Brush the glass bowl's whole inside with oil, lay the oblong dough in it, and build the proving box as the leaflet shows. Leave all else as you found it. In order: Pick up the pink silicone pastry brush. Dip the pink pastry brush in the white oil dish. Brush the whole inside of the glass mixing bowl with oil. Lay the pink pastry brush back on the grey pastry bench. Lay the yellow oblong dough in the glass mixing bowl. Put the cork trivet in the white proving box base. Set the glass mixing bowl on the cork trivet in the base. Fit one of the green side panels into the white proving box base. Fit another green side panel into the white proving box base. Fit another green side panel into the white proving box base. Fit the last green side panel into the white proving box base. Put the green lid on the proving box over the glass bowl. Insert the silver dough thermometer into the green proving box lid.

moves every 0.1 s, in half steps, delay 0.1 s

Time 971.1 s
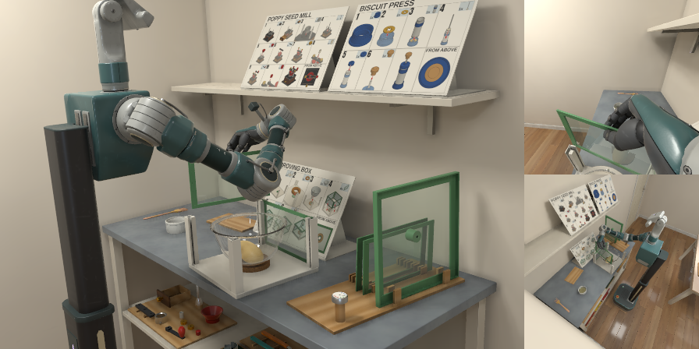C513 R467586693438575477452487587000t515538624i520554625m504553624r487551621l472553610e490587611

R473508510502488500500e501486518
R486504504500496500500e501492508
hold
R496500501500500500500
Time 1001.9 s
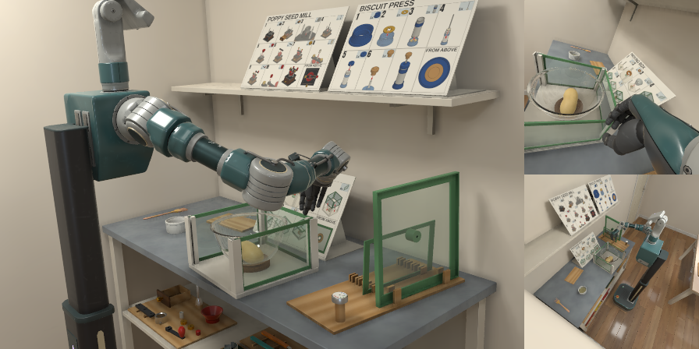C513 R526617634474596508498491600014t515532624i521562626m504561625r488562621l473564609e496571540

R542488500500538498500
R542490500500540498500
R540490500500540498500
R538490500500540498500
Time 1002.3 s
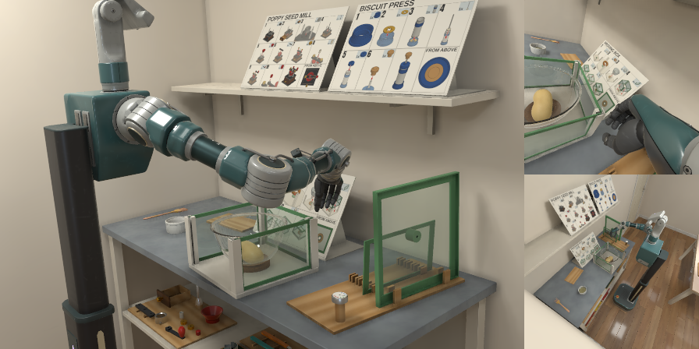C513 R536615634479597514525491596014t515532624i521562626m504561625r488562621l473564609e496569537

R538490500502540498500
R540492500500540498500
R540494500500538498500
R540494500500538498500
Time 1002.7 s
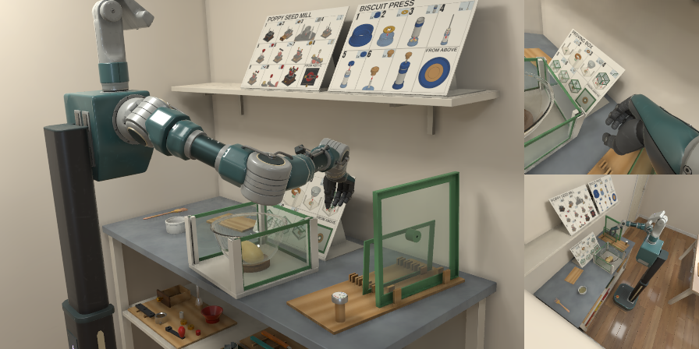C513 R545613634485597519551491585014t515532624i521562626m504561625r488562621l473564609e495567535

R540496500500540498500
R540498500500540498500
R538498500500540500500e506502511
R538500500500540500500
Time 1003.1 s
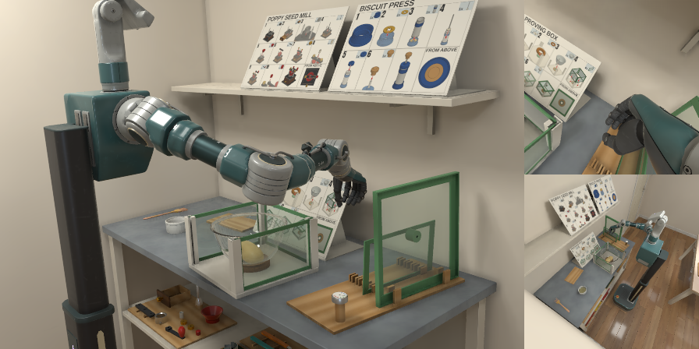C513 R555613634492597523573490568014t515532624i521562626m504561625r488562621l473564609e496567537

R540500500500540500500
R538502498500540500500
R536500497502540498500
R534500497502540498500
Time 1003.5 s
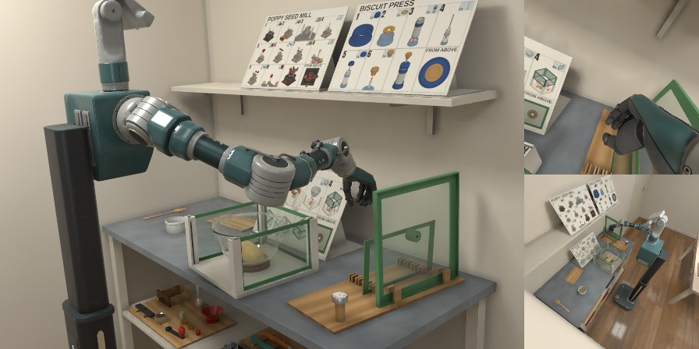C513 R564613634498597525589490544014t515532624i521562626m504561625r488562621l473564609e497569540

R532500495500540498500
R530500496500540498500
R527500494502538498500
R527500492502538498500
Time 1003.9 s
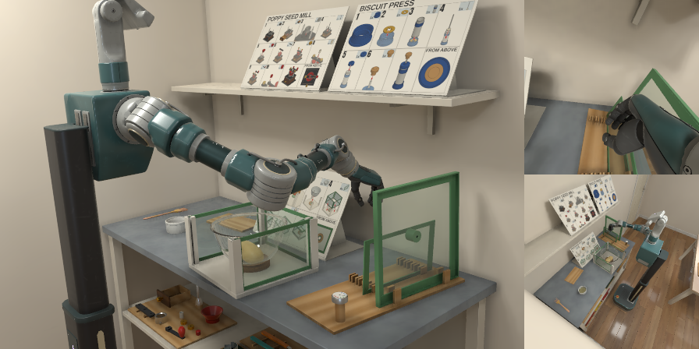C513 R571613633507597525598489517014t515532624i521562626m504561625r488562621l473564609e498573545

R525500490501540496500
R521500493501540496500
R521500491501540496500
R519500489501540496500e507510533
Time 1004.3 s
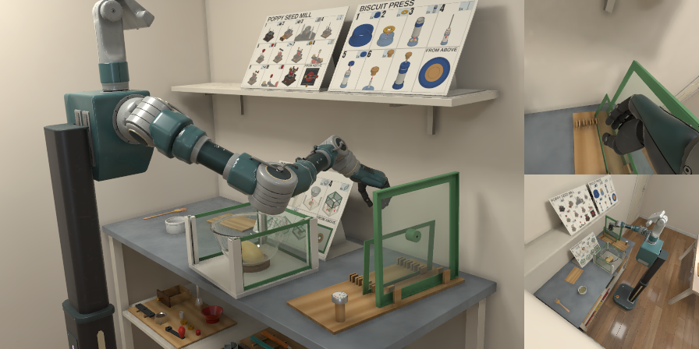C513 R577614630516596523598487489014t515532624i521562626m504561625r488562621l473564609e499577551

R516502487501538496500
R514502486501538496500
R514500486501540496500
R512500486501540494500
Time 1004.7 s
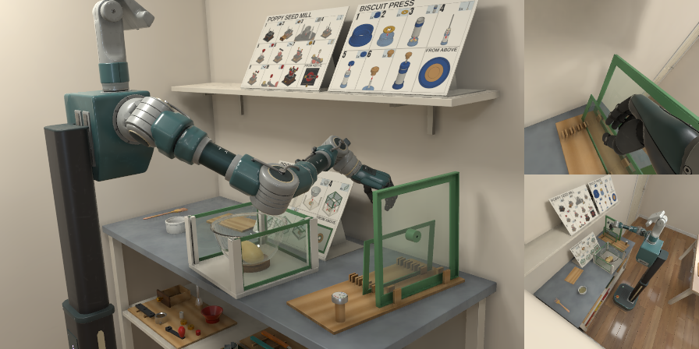C513 R582614627524595519591484462014t515532624i521562626m504561625r488562621l473564609e500579558

R512500488501538494500
R512500488501538496500
R514500488501540496500
R514502486501540494500
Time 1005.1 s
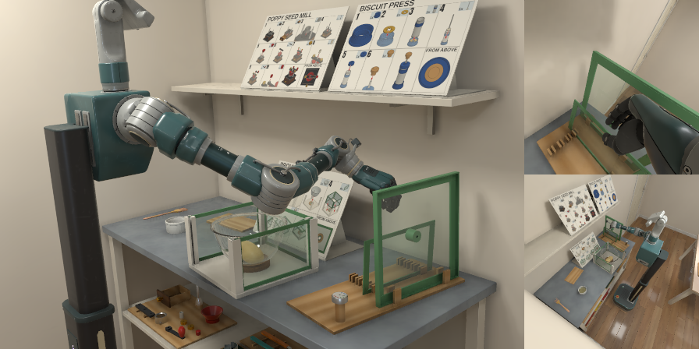C513 R585614624532594512576482438014t515532624i521562626m504561625r488562621l473564609e500581566

R514500486501540494500
R512500486501538496500e510490551
R512502488501538496500
R511520490499532496500
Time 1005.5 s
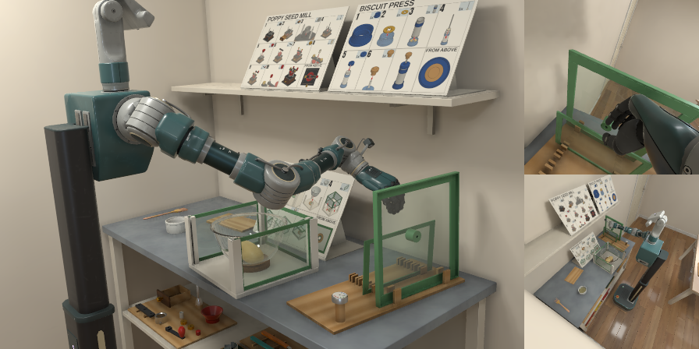C513 R589615621538593504555481419014t515532624i521562626m504561625r488562621l473564609e501581576

R507538493499522496500
R501540496500512498500
R498534498
R496518499
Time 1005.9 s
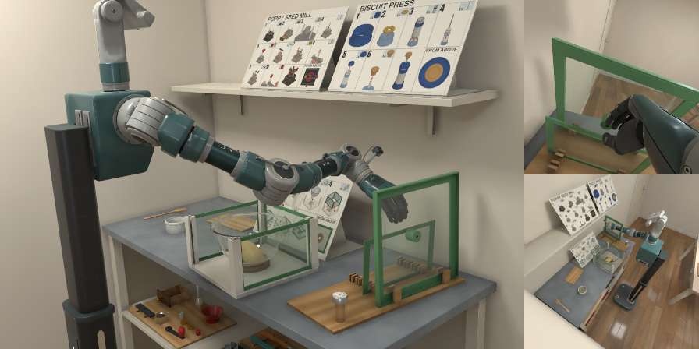C513 R591622620539592498543480412014t515532624i521562626m504561625r488562621l473564609e501582584

R496506499
hold
hold
R496512501498498498500
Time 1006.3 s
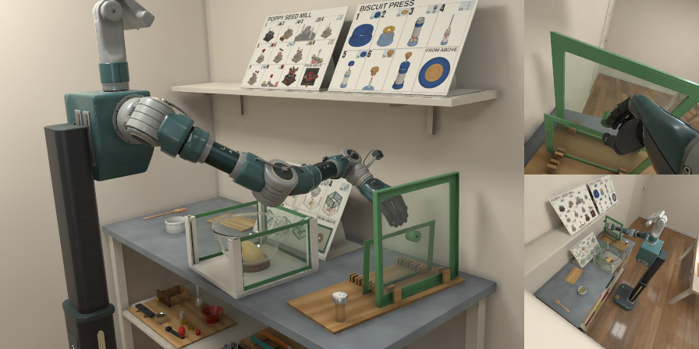C513 R591624619539592498543480412014t515532624i521562626m504561625r488562621l473564609e501582585

R496526501497498496500
R494534501
R494532501498500498500
R496530501
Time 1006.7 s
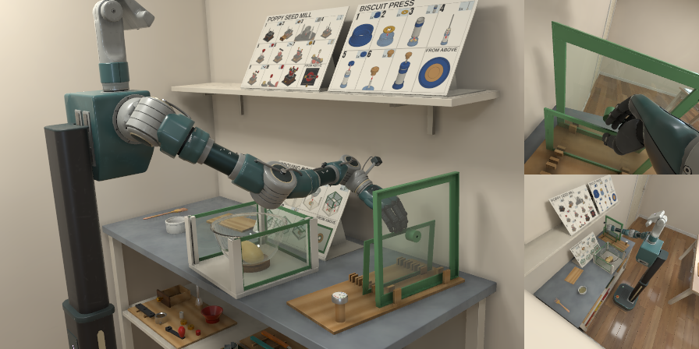C513 R591629620541591497543478413014t515532624i521562626m504561625r488562621l473564609e500584585

R496526499
R496514501
hold
hold
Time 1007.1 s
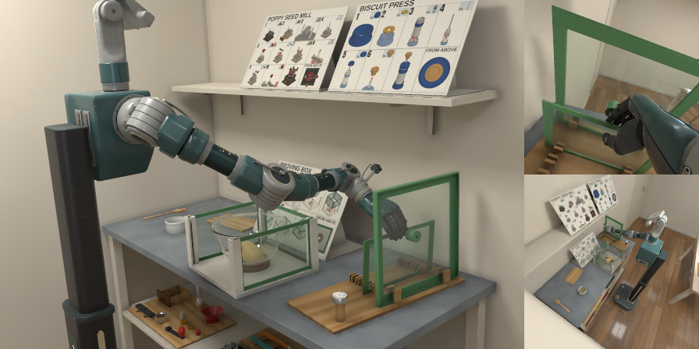C513 R591634619541591496543477413014t515532624i521562626m504561625r488562621l473564609e498585587

hold
R496498499
Rt500503500i500496500m500497500r500498500l499497500
Rt500505500i500494500m500495500r500496500l499495500
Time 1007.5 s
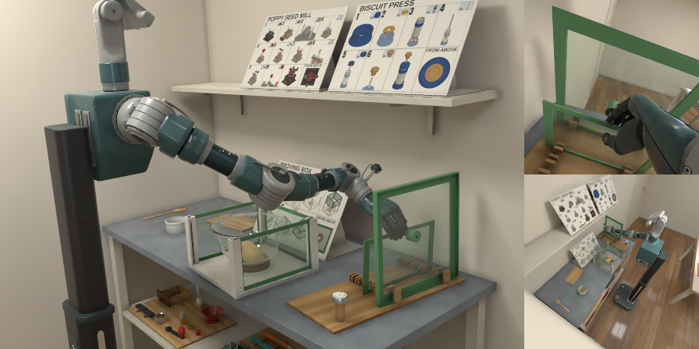C513 R591634619541591496543477413014t515532624i521561626m504561625r488562621l473564609e498585587

Rt500505500i500494500m500495500r500496500l500495500
Rt500505500i500494500m500495500r500496500l500494500
Rt500504500i500494500m500495500r500496500l500494500
Rt500501500i500497500m500499500r500495500l500494500
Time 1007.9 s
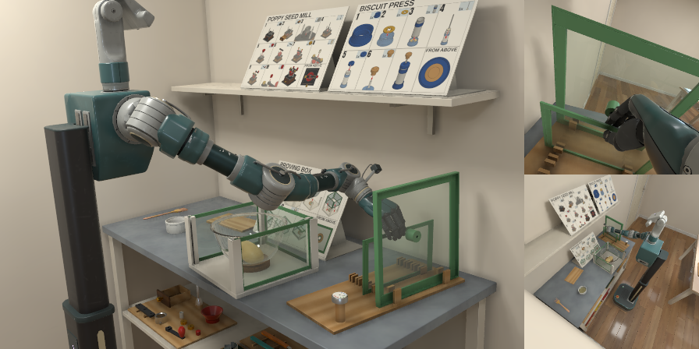C513 R591634619541591496543477413002t515537625i521555626m504555626r488557621l472558610e498585587

Rt501506498i500497498m500500499r500493500l501499500
Rt501511496i500496497m500499498l501498499
Ri500498498m500499499r500499499
Rt501510497r500497499l500499500
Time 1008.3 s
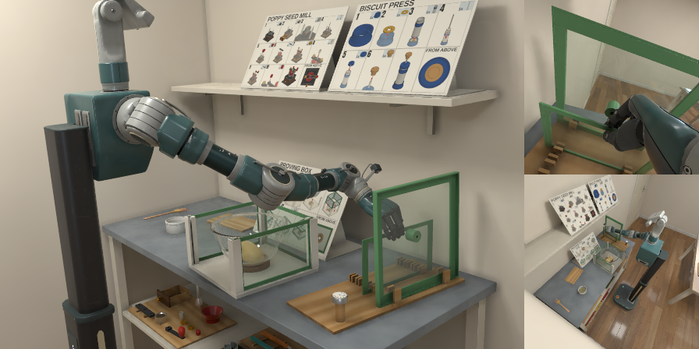C513 R591634619541591496543477413001t515537625i521552626m504553624r487552623l472555609e498585587

hold
Rr501497499
Rr501496498
R496496501l501498499
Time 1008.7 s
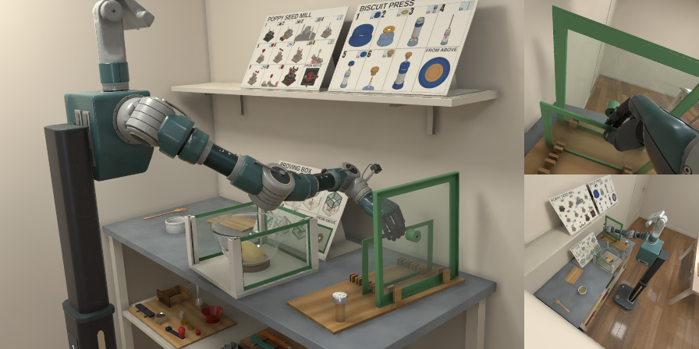C513 R591634619541591496544477413001t515537625i521553625m504554625r487553623l472556610e498585587

R496486501i499498499r501497499
R498474500502500500500
R498464498502494500500l500499500
R495462497504488499500r500497498
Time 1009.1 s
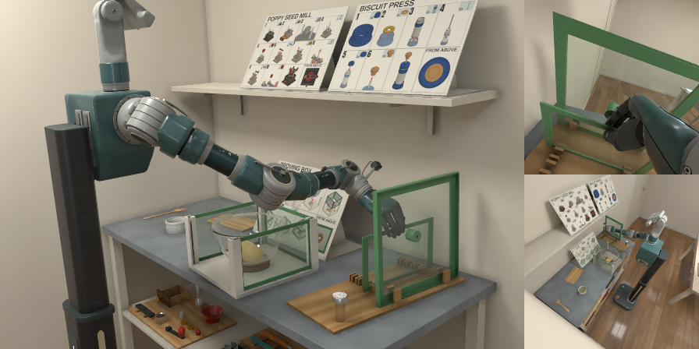C513 R591631620541591497544478413001t515537625i520553625m504554625r488553623l472555609e499585586

R493458497506480499500e506494448
R488454502508474499500l500498499e505492439
R468446515504470499500i500495499m500499500
R444440531502470500500t500508497r500501500
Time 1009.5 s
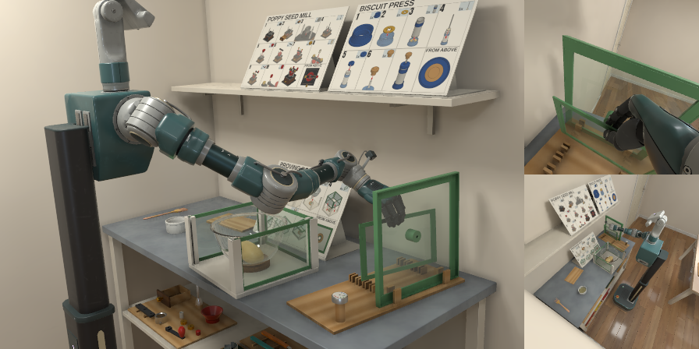C513 R590623620541591507557481420001t515538624i520555626m504553625r488551621l472553609e500584576

R430436543500470500500i500494498m500498499
R424434546500470500500
R422434548500470500500e502490473
R420436548500470500500e505486479
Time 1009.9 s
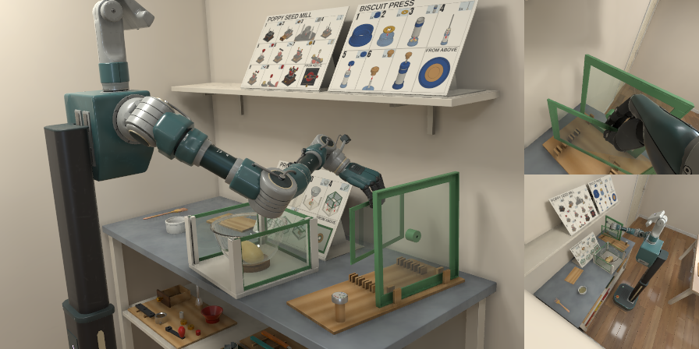C513 R576610629538591516573481434000t515538624i521554625m504553625r487552621l472553609e499584566

R420436548500468500500
R420436548500468500500
R420436548500468500500
R423438550500468502500
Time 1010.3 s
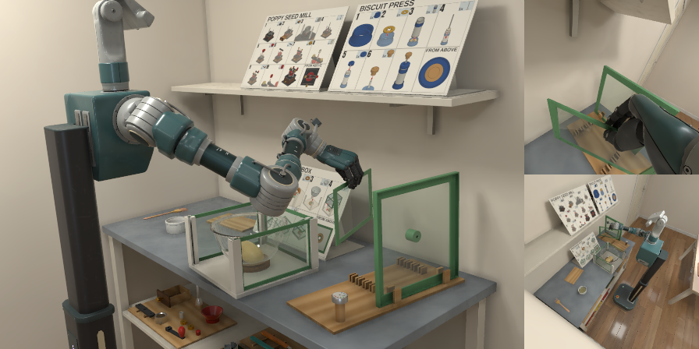C513 R560597639534591524586481452000t515538624i521554625m504553624r487552621l472553609e500582563

R430446545502472502500
R439454538502476500500e509488507
R454466527500482500500
R468476519500486500500
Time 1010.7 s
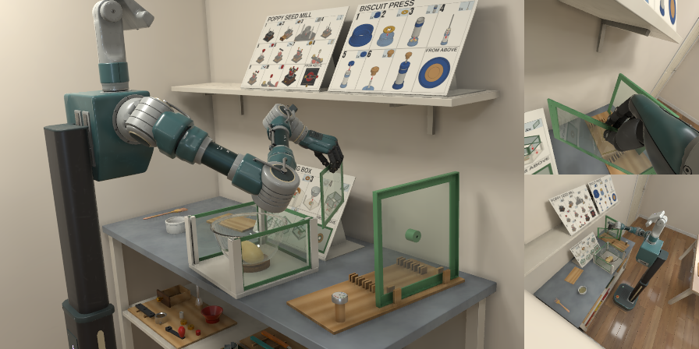C513 R546587648528591531593481469000t515538624i521554625m504553624r487552621l472553609e501580565

R483488511
R492494503
Ri500496499r500498499
hold
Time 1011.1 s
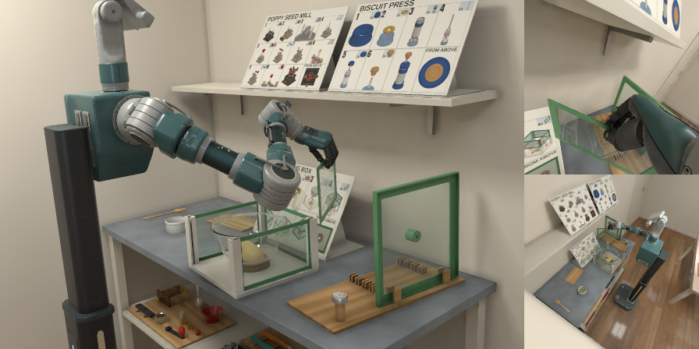C513 R544585650527591532595482473000t515538624i521554625m504553624r487552621l472553609e502579566

hold
B495495500
B486487499
B475476499
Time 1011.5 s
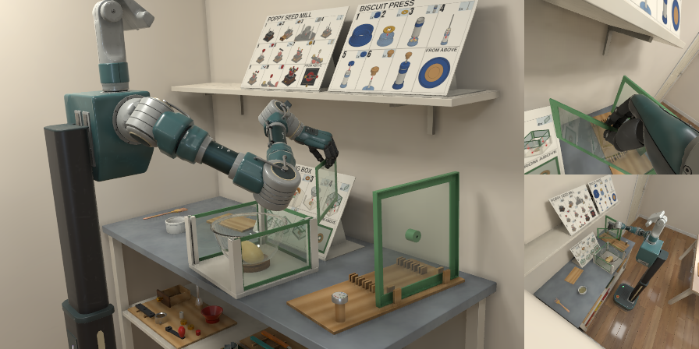C513 R544585650527591532595482473000t515538624i521554626m504553624r487551621l472553609e502579565

B466468498
B459461498
B454457498
B452455498
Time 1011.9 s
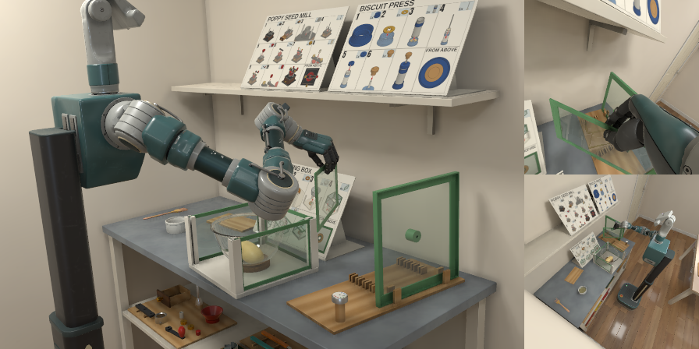C513 R541585628527591532594482473000t515538624i521554626m504553624r487551621l472553609e499579546

B454456498
B458460498
B464465498
B471473499
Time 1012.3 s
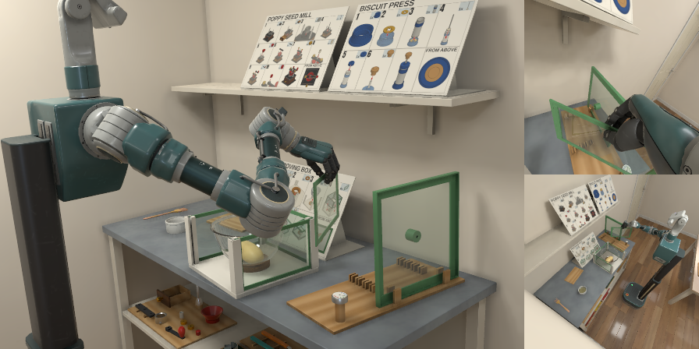C513 R538585601527591532594482472000t515538624i521554626m504553624r487551621l472553609e495579521

B480482499
B491492500
hold
hold
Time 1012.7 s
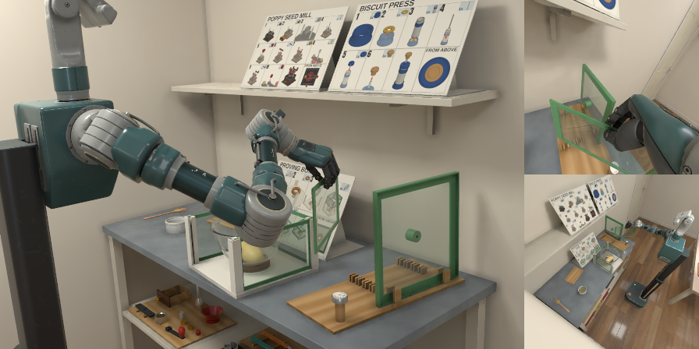C513 R536585591527591532594481472000t515538624i521554626m504553624r487551621l472553609e493579509

hold
hold
hold
hold
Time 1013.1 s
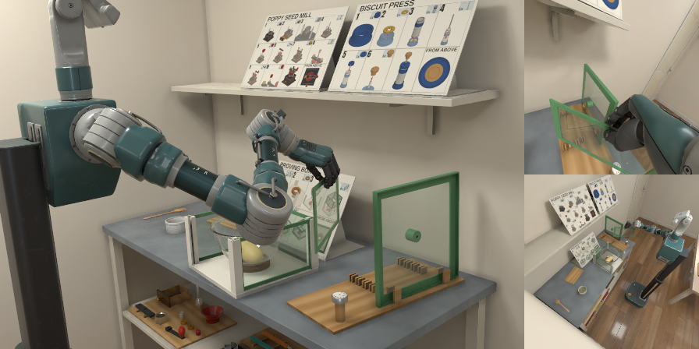C513 R537585593527591532594482472000t515538624i521554626m504553624r487551621l472553609e493579509

hold
hold
hold
hold
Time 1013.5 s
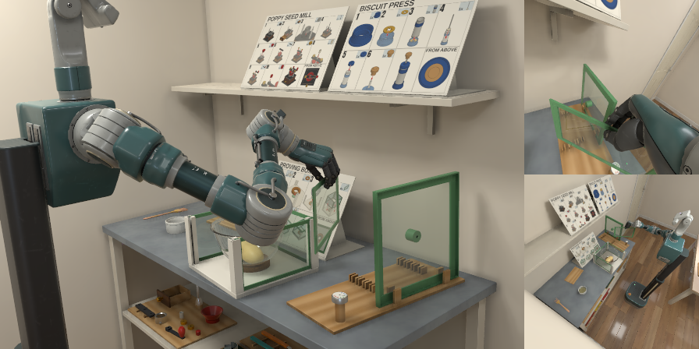C513 R536585592527591532594482472000t515538624i521554626m504553624r487551621l472553609e493579508

R483498507500496500500
R466498515500490500500
R442498529500482500500t499508497r501500500
R423500540500474500500
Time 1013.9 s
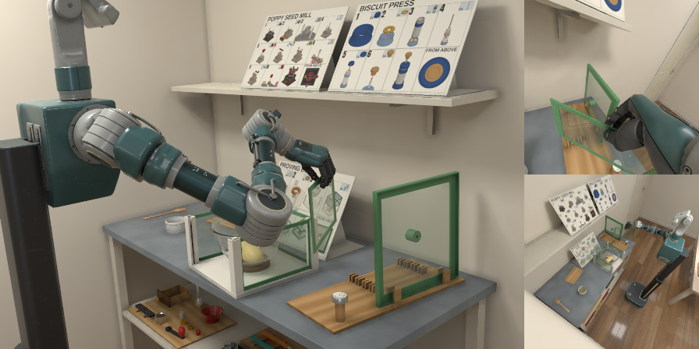C513 R532585594526591533595482476000t515538624i521554626m504553624r487551621l472553609e493580509

R408500548500468500500
R401500551500466498500e497510523
R397498554500466500500e498508529
R397500556498464500500e497510535
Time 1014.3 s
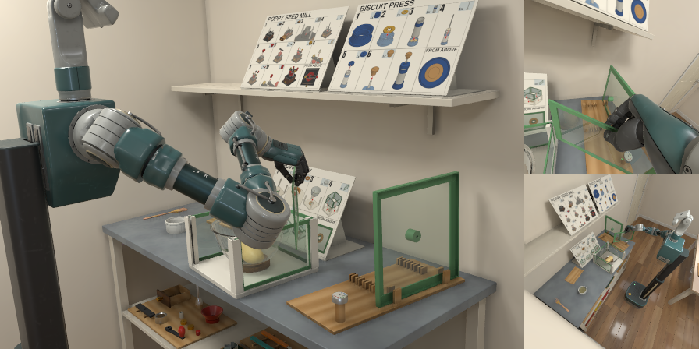C513 R514585605518591538598481498000t515538624i521554626m504553624r488552621l472553609e492583513

R397500556498464500500e494514541
R397500558500466500500e493514546
R397498558500468500500e494512552
R397498558500468500500
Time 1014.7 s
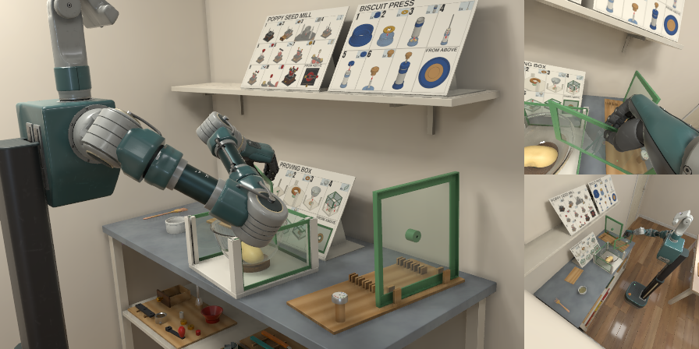C513 R493586617508591540596481522000t515538624i521554626m504553624r488552621l472553609e491585522

R397500558500468500500
R398500560500468500500
R400500562500470500500e482506565
R402498559500472500500e482502565
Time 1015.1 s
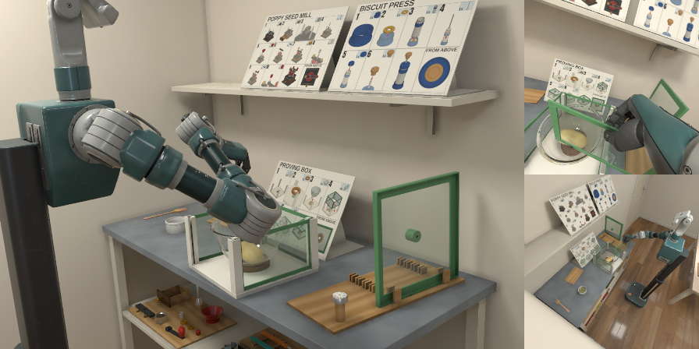C513 R472586629499591540588481544000t515538624i521554626m504553624r488552621l472553609e488588536

R411498554500474500500e481500560
R422500546500478500500e481502551
R444502533500484500500
R465506520500490502500
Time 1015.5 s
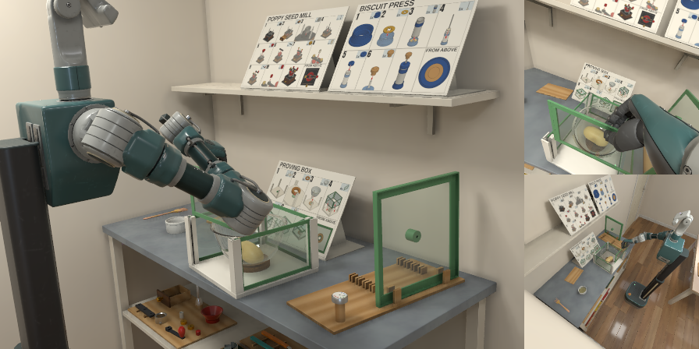C513 R455586640492592540579481558000t515538624i521554626m504553624r488552621l472553609e484588549

R481504509
R492502501500498500500
hold
hold
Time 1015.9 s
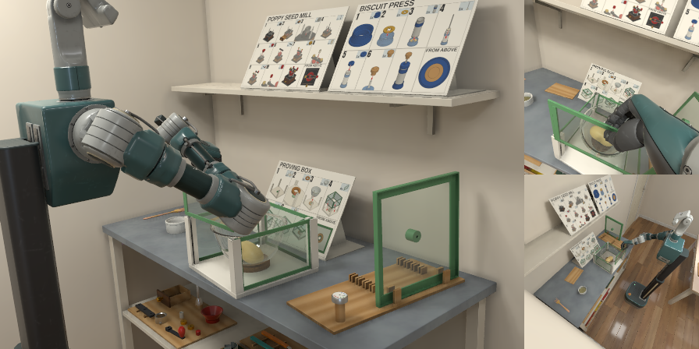C513 R452587642491591539578482561000t515538624i521554626m504553624r488552621l472553609e482589552

hold
hold
R500500502502502502500
R503502504504506501500t500508498
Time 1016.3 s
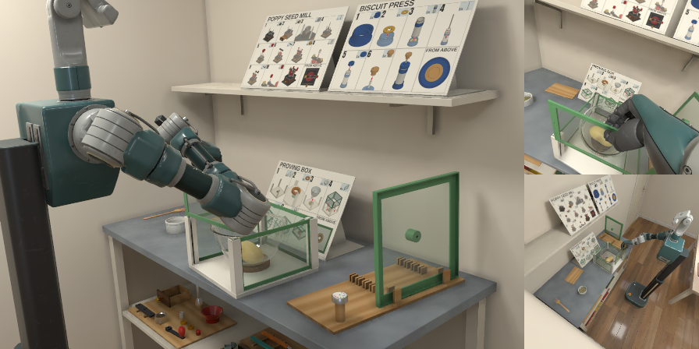C513 R452587642491591539578482560000t515538624i521554626m504553624r488552621l472553609e482589551

R505502503504506501500
R503502504504506501500
R502500502502504502500
hold
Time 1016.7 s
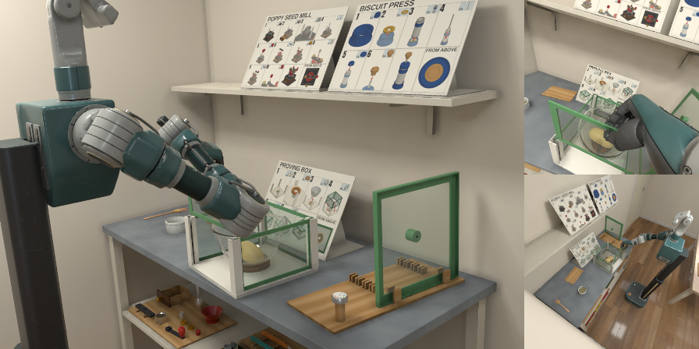C513 R453588643491590543580481557000t515538624i521554626m504553624r488552621l472553609e482590550

hold
hold
R492508499502500502500
R488514498
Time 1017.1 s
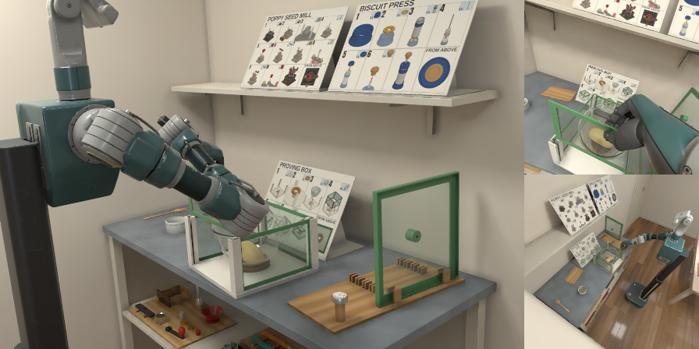C513 R454588643491590543581481556000t515538624i521554626m504553624r488552621l472553609e482590550

R490512498502500502500
hold
hold
R496498501
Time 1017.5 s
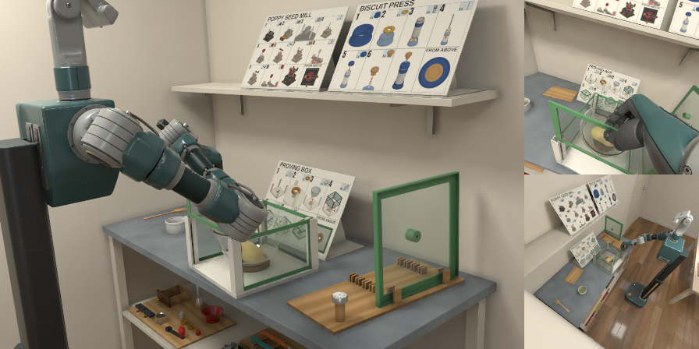C513 R452590642490589544581482556000t515538624i521554626m504553624r488552621l472553609e481592549

R496500501
R496504501
R496510503
R496514503
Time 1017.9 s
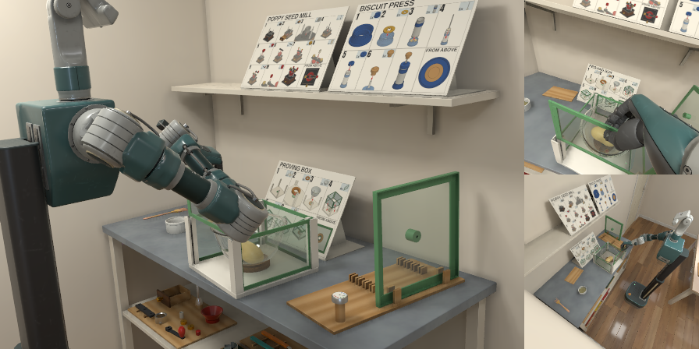C513 R452591642490589544581482556000t515538624i521554626m504553624r488552621l472553609e481592549

R496516501498498500500
R496516501
R496516503
R496516503t501508497
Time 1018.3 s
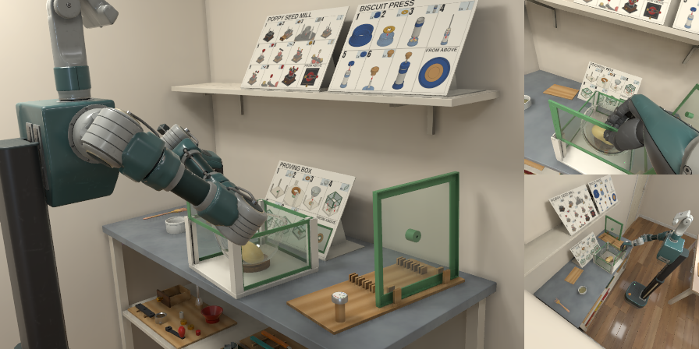C513 R452594643489590543580482557000t515538624i521554626m504553624r488552621l472553609e480593547

R496514501498502500500
R496508501
R496502501500500500500e506496497
hold
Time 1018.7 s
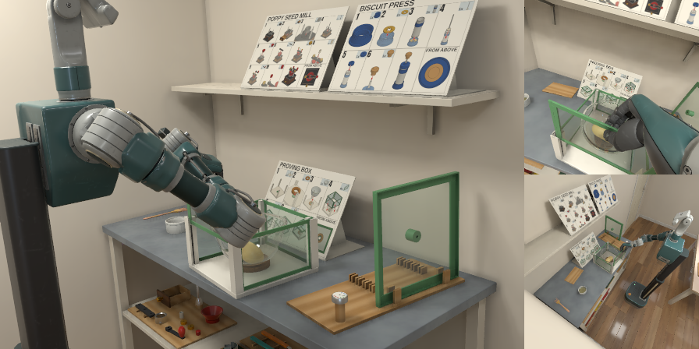C513 R452597643489590543581483557000t515538624i521554626m504553624r488552621l472553609e479595547

hold
R498514500
R498528500500500502500
R498542500498500502500
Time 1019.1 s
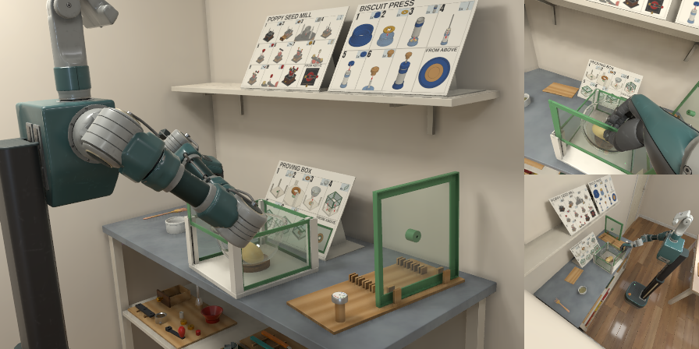C513 R452599643489590543580483557000t515538624i521554626m504553624r488552621l472553609e480594546

R498548500
R498560500
R498566500e492518471
R498568500e492516473
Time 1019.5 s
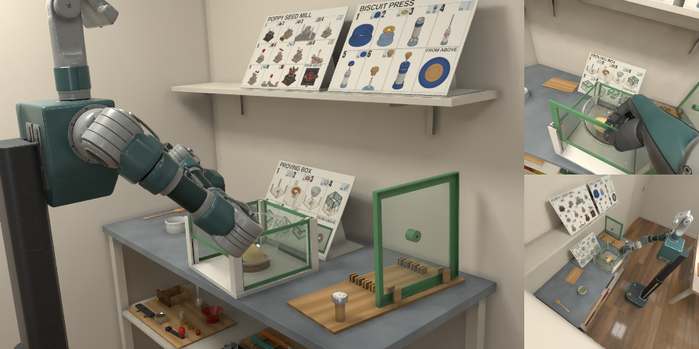C513 R453610643488590542581484557000t515538624i521554626m504553624r488552621l472553609e478598541

R498568500e490516475
R496568501
R496564501
R498550500
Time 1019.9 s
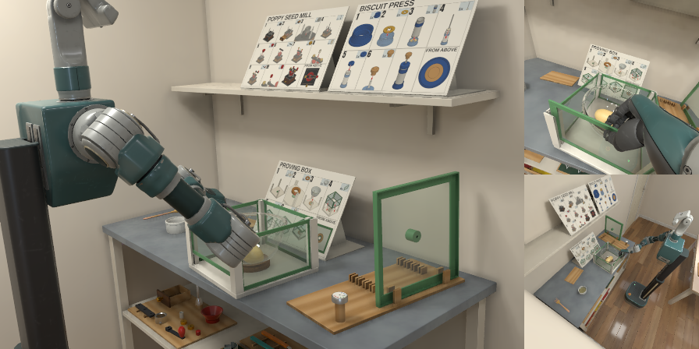C513 R453624643488590542581484557000t515538624i521554626m504553624r488552621l472553609e475602536

R498536500
R498526500
R496522499
hold
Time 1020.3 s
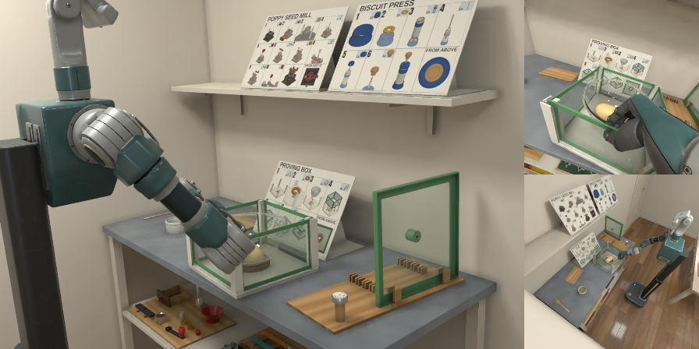C513 R453632643488590542581484557000t515538624i521554626m504553624r488552621l472553609e473605533

R496502501
hold
hold
R498498500
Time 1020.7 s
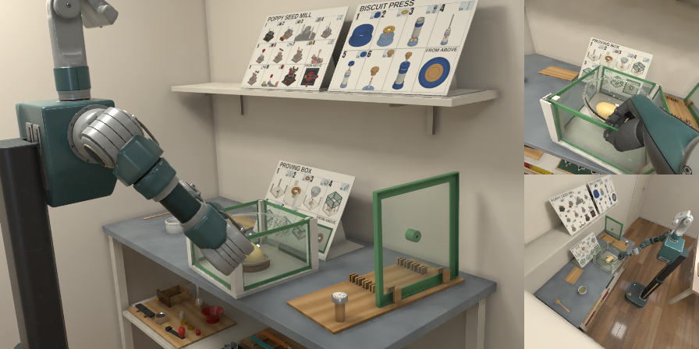C513 R453633643488590542581484557000t515538624i521554626m504553624r488552621l472553609e472605533

hold
hold
R500498500
hold
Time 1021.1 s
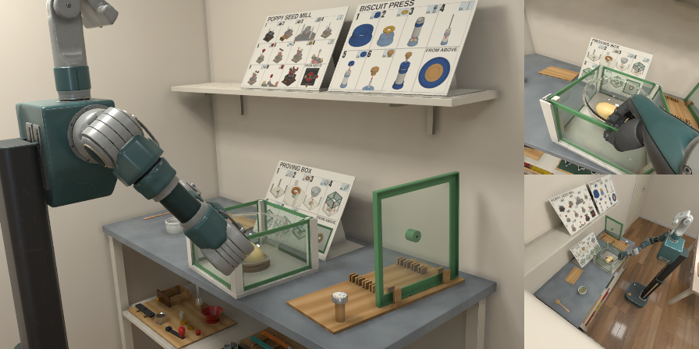C513 R453633643488590542581484557000t515538624i521554626m504553624r488552621l472553609e472605533

hold
hold
R498500500t500504499i500498499
Rt500501500i500499500m500499500
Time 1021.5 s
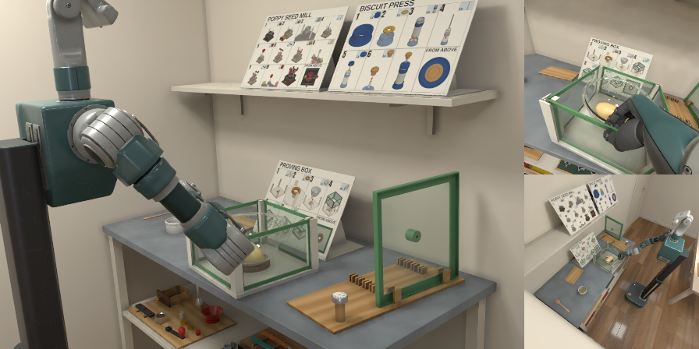C513 R453633643488590542581484557000t515538624i521554626m504553624r488552621l472553609e472605533

Rt500499500i500501500m500501500r500501500l500501500
Rt500499500i500502500m500502500r500502500l500502500
Rt500498500i500503500m500503500r500503500l500503500
Rt500498500i500503500m500504500r500504500l500503500
